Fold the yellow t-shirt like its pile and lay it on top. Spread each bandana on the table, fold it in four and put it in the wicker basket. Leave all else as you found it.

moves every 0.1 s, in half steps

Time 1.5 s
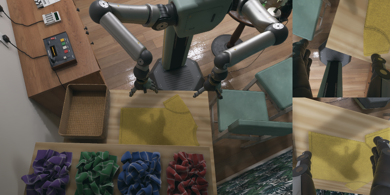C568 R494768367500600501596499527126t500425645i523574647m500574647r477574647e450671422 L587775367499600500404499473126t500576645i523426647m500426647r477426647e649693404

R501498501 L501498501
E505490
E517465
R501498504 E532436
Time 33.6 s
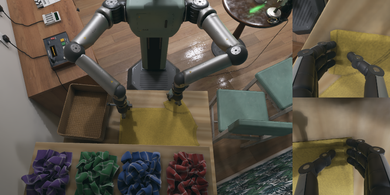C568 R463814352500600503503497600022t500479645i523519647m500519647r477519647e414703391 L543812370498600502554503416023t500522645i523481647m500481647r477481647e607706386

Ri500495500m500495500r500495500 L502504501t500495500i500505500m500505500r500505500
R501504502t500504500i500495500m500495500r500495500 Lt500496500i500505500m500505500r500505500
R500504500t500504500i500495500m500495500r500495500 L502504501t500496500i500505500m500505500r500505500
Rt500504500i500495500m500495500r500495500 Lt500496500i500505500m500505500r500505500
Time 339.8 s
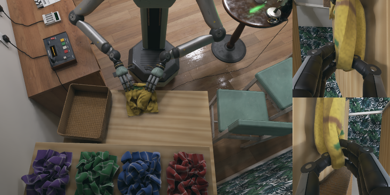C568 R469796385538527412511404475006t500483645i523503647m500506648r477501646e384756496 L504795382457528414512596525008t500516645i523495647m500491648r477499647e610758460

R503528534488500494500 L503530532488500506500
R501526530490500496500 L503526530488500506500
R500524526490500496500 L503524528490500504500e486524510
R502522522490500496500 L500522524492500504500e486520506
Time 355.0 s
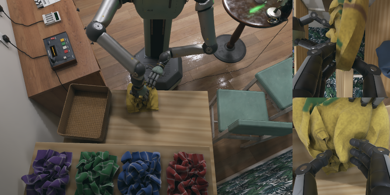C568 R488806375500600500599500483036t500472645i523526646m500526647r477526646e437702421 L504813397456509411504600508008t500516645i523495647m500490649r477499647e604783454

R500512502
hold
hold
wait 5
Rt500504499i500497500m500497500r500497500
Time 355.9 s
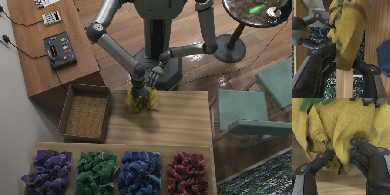C568 R488808375500600500599500483036t500472645i523526646m500526647r477526646e437704421 L504813397456509411504600508008t500516645i523495647m500490649r477499647e604783454

R500500500t500506499i500495500m500495500r500496500
R500502500t500506500
R500504502i500495500m500495500r500496500
R500504502t500504500i500495500m500495500r500496500
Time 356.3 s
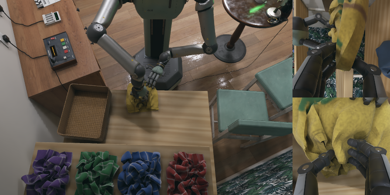C568 R487809375500600500599500483026t500477645i523521646m500521647r477522646e438704421 L504813397456509411504600508008t500516645i523495647m500490649r477499647e604783454

R500504502t500505500i500495500m500495500r500496500
Rt500505500i500495500m500495500r500496500
Rt500505500i500495500m500495500r500496500
Rt500505500i500495500m500495500r500496500
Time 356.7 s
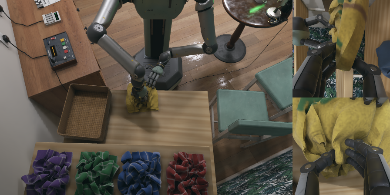C568 R488810375500600500599500483016t500482645i523516647m500516647r477517646e438704421 L504813397455509411504600508008t500516645i523495647m500490649r477499647e604783454

Rt500505500i500495500m500495500r500496500
Rt500505500i500495500m500495500r500496500
Rt500505500i500495500m500495500r500496500
Rt500505500i500494500m500495500r500496500
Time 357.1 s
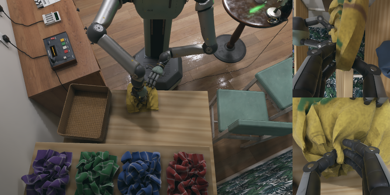C568 R488810375500600500599500483005t500487645i523511647m500510647r477513646e438704421 L504813397455509411504600508008t500516645i523495647m500490649r477499647e604783454

Rt500505500i500494500m500494500r500496501
Rt500505500i500494500m500494500r500496501
Rt500506499i500494499m500493499r500495500
Rt500507499i500493499m500491498r500494499
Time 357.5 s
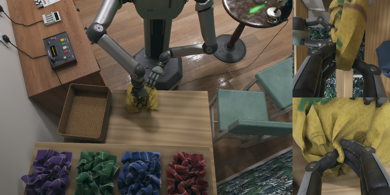C568 R488810375500600500599500483002t500489646i523506647m500509649r477509647e438704421 L504813397455509411504600508008t500516645i523495647m500490649r477499647e604783454

Rt500502499m500495498r500493499
hold
R500498502r500494500
R502492500t500507497m500494497r500499499
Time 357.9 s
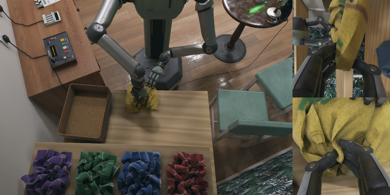C568 R488810375500600500599500483002t500488646i523503647m500508648r477504647e438704421 L504813397455509411504600508008t500516645i523495646m500490649r477499647e604783454

R504486498t500511496i500496498m500492497r500498498
R506480496t500515494i500494497m500490496r500496497
R510478494i500493497m500489496
R514480492500500502500
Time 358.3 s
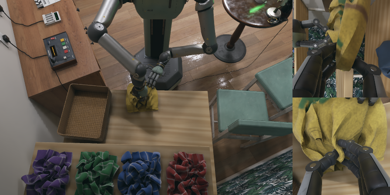C568 R489806374500600500599500483001t500490646i523501646m500509649r477502646e439703421 L504813397455509411504600508008t500516645i523495647m500490649r477499647e604783454

R516486490500500504500t500514494
R516488488500500506500
R518490488500500506500
R518492488500500506500
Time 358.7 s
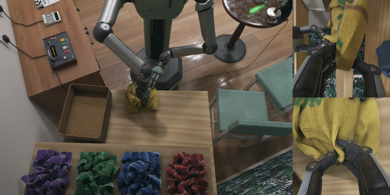C568 R493804371496600500598504483001t500490646i523501646m500509649r477501645e446702419 L504813397456509411504600508008t500516645i523495647m500490649r477499647e604783454

R520492486498500508500
R522492484498500508500
R522494484500500506500
R520496488500500504500
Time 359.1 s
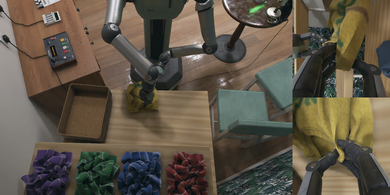C568 R498803367491600501598509483001t500490646i523501646m500509649r477501645e456702418 L505813397456509411504600508008t500516645i523495647m500490649r477499647e604783454

R514496492498500504500
R506496496
hold
hold
hold
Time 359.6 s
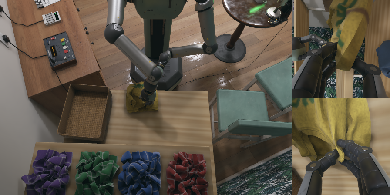C568 R499802366490599500598510483001t500490646i523500646m500509649r477501645e460702418 L504813397456509411504600508008t500516645i523495647m500490649r477499647e604783454

R504500500500498502500
R510502500500498504500
R516504502500500506500
R520506502500502508500
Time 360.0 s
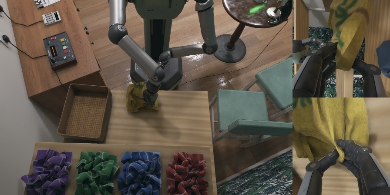C568 R501803366487599500598513484001t500490646i523500646m500509649r477501645e465703418 L505813397456509411504600508008t500516645i523495647m500490649r477499647e604783454

R520510502500500508500
R518510502500500508500
R516512504498500508500
R516512504498500506500
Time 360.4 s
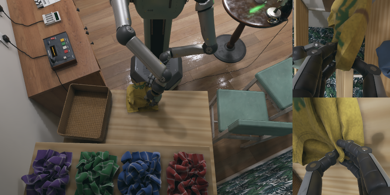C568 R506807366480598500597519483001t500490646i523500646m500509649r477501645e474707418 L505813397456509411504600508008t500516645i523495647m500490649r477499647e604783454

R514514502500500506500
R514514502500500506500
R512514502500500506500
R508508502
